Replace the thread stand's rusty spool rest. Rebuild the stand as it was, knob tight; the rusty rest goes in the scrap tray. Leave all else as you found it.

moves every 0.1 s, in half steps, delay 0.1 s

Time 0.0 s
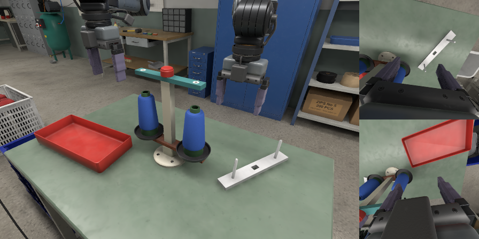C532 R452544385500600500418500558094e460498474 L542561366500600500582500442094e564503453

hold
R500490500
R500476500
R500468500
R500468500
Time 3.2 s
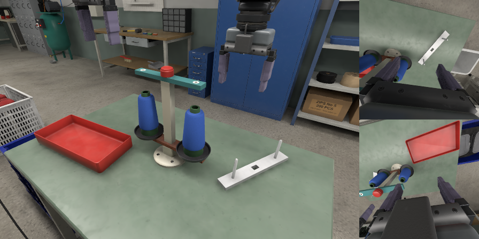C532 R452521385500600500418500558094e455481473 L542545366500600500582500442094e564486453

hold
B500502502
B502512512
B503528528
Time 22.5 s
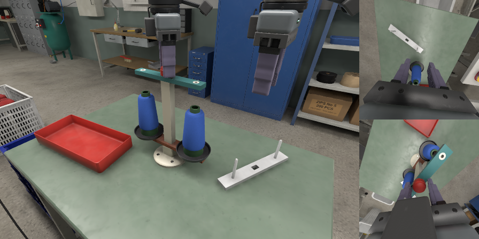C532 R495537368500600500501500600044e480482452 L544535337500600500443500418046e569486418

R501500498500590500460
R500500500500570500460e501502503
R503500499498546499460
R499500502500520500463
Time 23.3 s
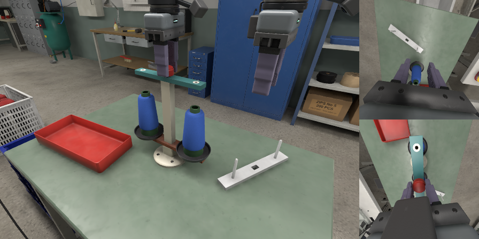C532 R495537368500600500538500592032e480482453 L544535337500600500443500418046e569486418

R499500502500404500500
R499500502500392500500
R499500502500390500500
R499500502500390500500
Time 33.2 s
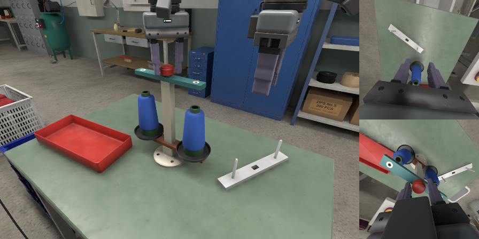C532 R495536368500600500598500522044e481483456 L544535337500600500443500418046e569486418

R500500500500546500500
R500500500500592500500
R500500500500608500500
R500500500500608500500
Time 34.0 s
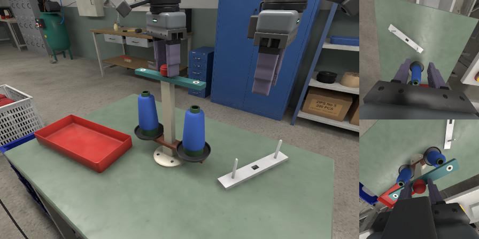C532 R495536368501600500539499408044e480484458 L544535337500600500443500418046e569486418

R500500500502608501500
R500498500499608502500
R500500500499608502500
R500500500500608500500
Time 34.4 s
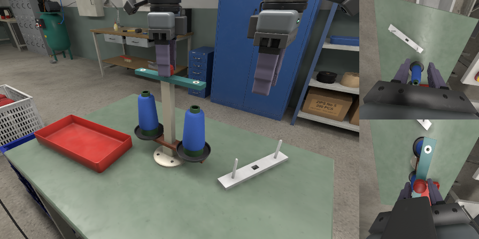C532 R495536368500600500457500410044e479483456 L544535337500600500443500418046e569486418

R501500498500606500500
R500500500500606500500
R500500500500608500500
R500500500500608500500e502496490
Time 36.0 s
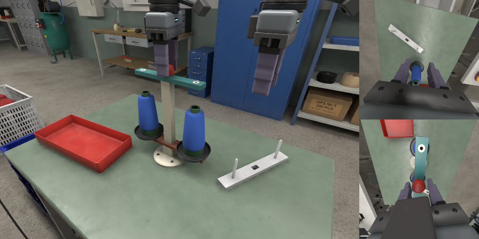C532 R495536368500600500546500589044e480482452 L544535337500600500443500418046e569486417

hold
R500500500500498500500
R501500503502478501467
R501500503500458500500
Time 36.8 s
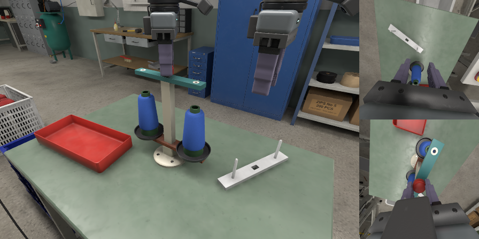C532 R495536368500600500484500599032e479483456 L544535337500600500443500418046e569486417

R502500501500394500500
R502500501502394501500
R502500501500394500500
R502500501500396500500
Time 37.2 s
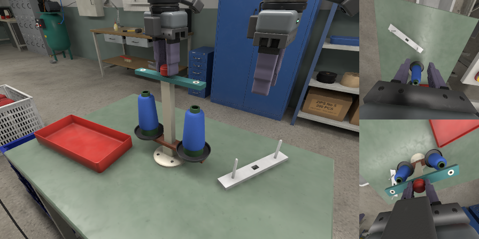C532 R495536368500600500417500556032e480484457 L544535337500600500443500418046e569486418

R502500501500396500500
R502498501500396500500
R502498501500396500500
R502498501500398500500
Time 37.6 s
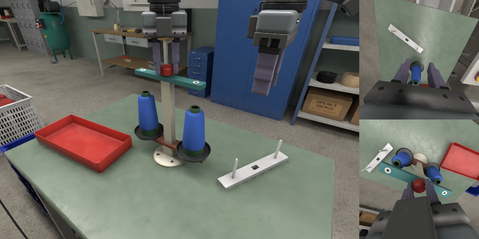C532 R495536368500600500402500479032e481484457 L544535337500600500443500418046e569486417

R502498501500396500500
R502498501500396500500e501500496
R502498501500396500500
R502498501500396500500e499500502
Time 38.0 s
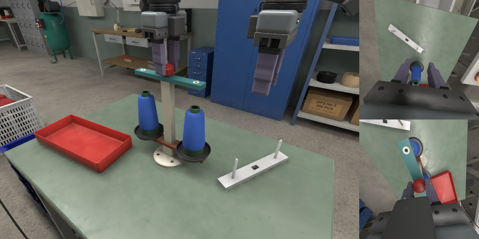C532 R495536368500600500447500415032e481483456 L544535337500600500443500418046e569486418

R502498501500396500500
R502498501500396500500e499500502
R502500501500396500500
R502500501500396500500e501502503
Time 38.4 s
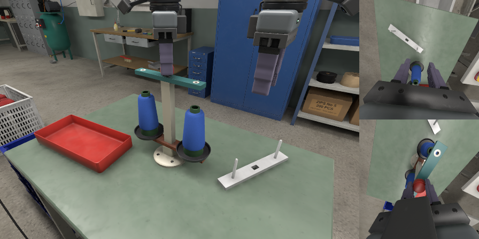C532 R495536368500600500525500403032e481483456 L544535337500600500443500418046e569486418

R502500501501396498500
R502500501500404500500e501500503
R502500501500440500500
hold
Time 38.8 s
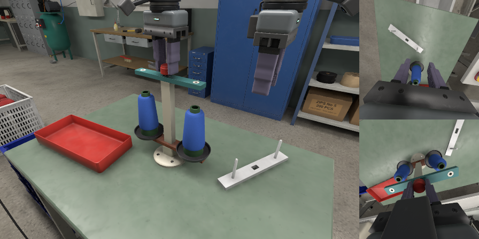C532 R495536368500600500579500439032e481483456 L544535337500600500443500418046e569486418

hold
hold
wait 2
Re498502506
R501496503
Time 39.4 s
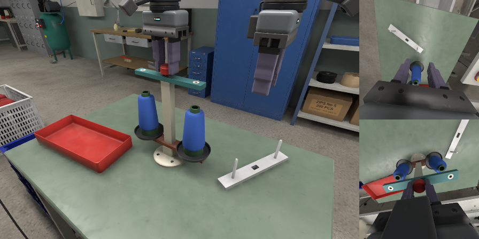C532 R495536368500600500580500439032e481483457 L544535337500600500443500418046e569486418

R501480503
R499466508502508501500
R488460530502528501500
R474462550500550500500e488516551
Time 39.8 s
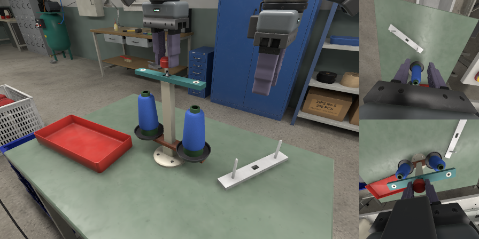C532 R494529371500600500573500432032e482484459 L544535337500600500443500418046e569486418

R465476566500562500500
R465490572500568500500
R465498572500570500500
R464502574502570501500
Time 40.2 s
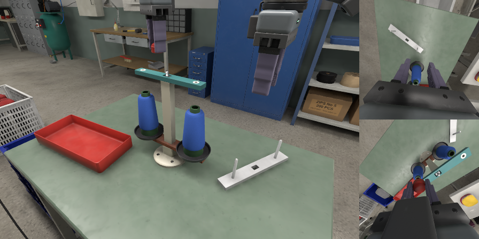C532 R486526386500600499531499405032e477488475 L544535337500600500443500418046e569486417

R464506574502570501500
R465516572500570500500 L499498502
R465530572500570500500 L497490503
R465544572502570501500 L488484508
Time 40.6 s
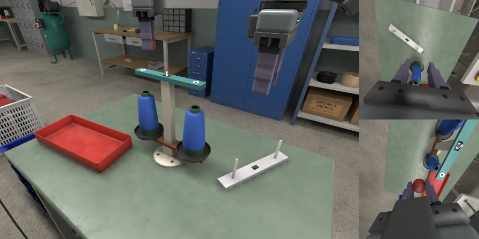C532 R478529403500600500476500403032e472488492 L543534337500600500443500418046e569486418

R467560567502564501500 L473480515
R469576561500558500500 L460482525
R475586552500550500500 L448488533
R481592542500540500500 L440494538
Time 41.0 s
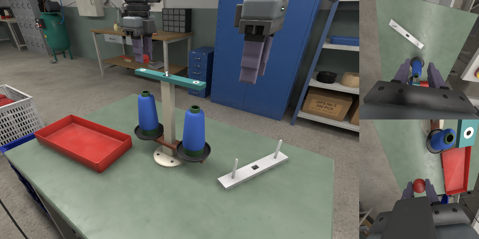C532 R472546416501600500436501423032e474486506 L535530343500600500443500418046e565485421

R484596530499530502500 L435496539e503502514
R488600525499524502500 L435500539e506502511
R492602520500520500500e554500483 L437502540
R492602514500514500500e550502471 L437502540
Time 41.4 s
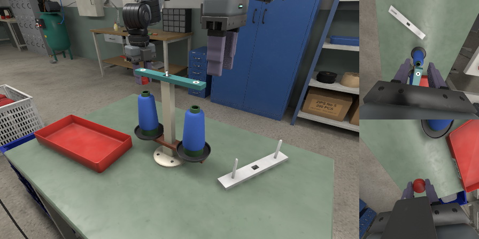C532 R469568423500600500422501438032e486485506 L520530352500600500443500418046e566486424

R494602510499510502500 L435504539
R495600507499508502500 L437512540500502500500
R499598504 L446522532
R501590503498502499500 L461528523
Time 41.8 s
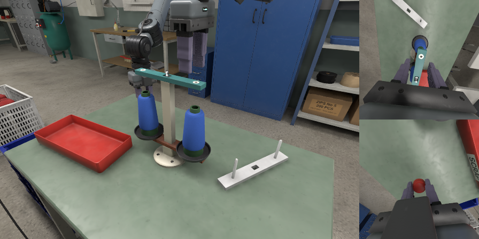C532 R467591424500600501418500443032e489486496 L507533360500600500442500419046e566486423

R502570501 L480532513
R500550500 L493532506502500501460
R500536500 L500526500502500501460
R500524500500500500520 L498518499500500500460
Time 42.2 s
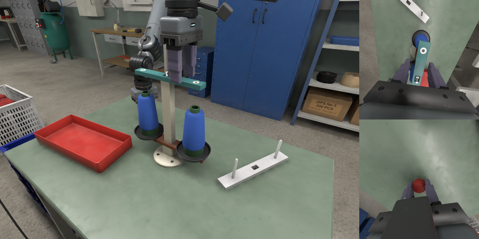C532 R468604424500600500418500443032e487487488 L504539362500600500442500418046e568486420

R500512500 L500510500
hold
L500500500499500502464
L502500501
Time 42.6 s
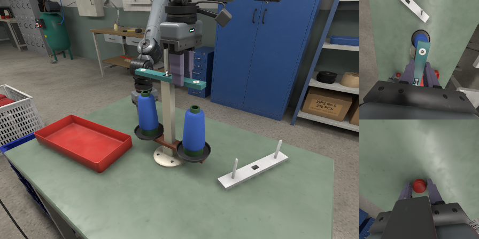C532 R468606424500600500418500443052e487488486 L504541361500600500442500418025e569486419

hold
hold
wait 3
L501482503
L503462503
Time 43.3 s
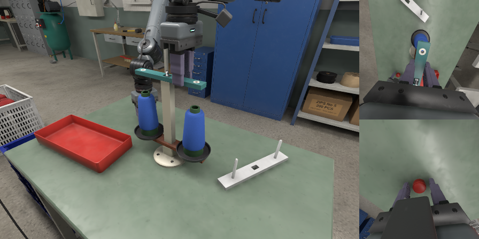C532 R468605424500600500418500443052e487488487 L504539361500600500442499418025e568486420

L510444513499500497500
L518434524495500496500
L539452552492502493500e533508552
L557476574490500492500
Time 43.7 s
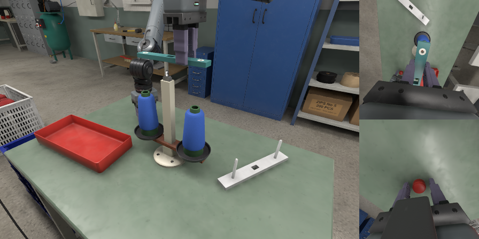C532 R467605424500600500418500443052e487488486 L509527368503600496442498419025e569487429

L564494583492500493500
L561506585495500496500
L558522581496500499500
L556540576496500499500
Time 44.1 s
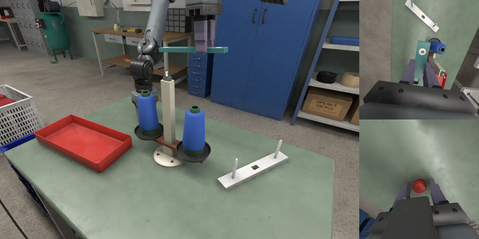C532 R468605424500600500418500443052e487488486 L523528386506599490442496419025e588487442

L550560565496500499500
L541574555
L531586547499500502500
L524594537
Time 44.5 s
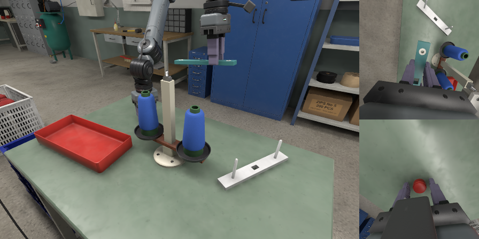C532 R468606425500600500418500443052e487488486 L532544399507599488442494419025e610485434

L519600527
L515602521
L512604518503500503500
L510606513507500505500
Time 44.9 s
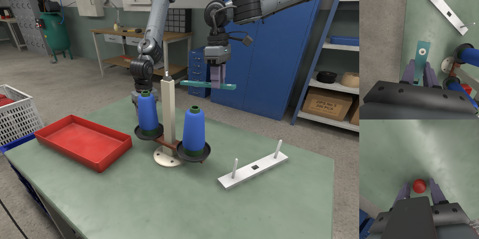C532 R468605424500600500418500443052e487488486 L536567405506599488442494419025e615481411

L505606509510500506500
L499604508514500508500
L498600506512500507500
L499594504510500506500
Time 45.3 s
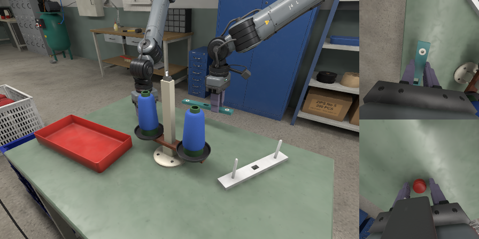C532 R468605424500600500418500443052e487488486 L537590407502600497442499418025e608482407

L499574502
L500554500
L501538498
L500526500500500500521
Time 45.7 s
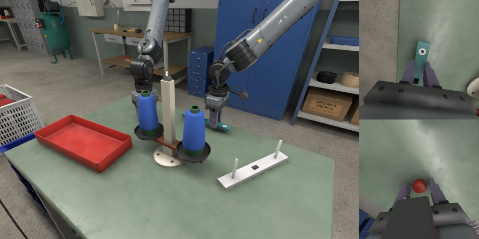C532 R468605424500600500418500443052e487488486 L537604407500600500442500418025e599484408

L500514500
L498504499
L501502498500500500500
hold
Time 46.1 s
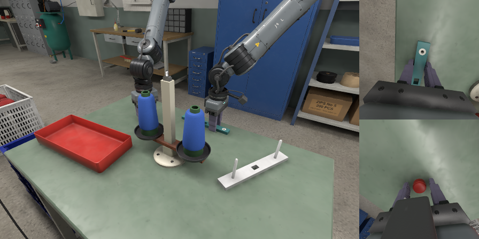C532 R468606424500600500418500443052e487488486 L537606407500600500442500418045e597485408

hold
hold
hold
R500486500 L500484500
R500470500 L500464500
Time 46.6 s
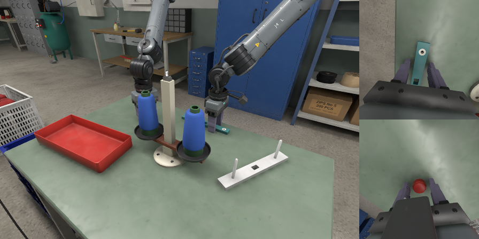C532 R468604424500600500418500443052e487487487 L536604407500600500442500418046e599484408

R502450501 L503442499
R500432500 L500424500
R499420497e515492543 L498412495500498500500
R500412494e510494540 L494404489
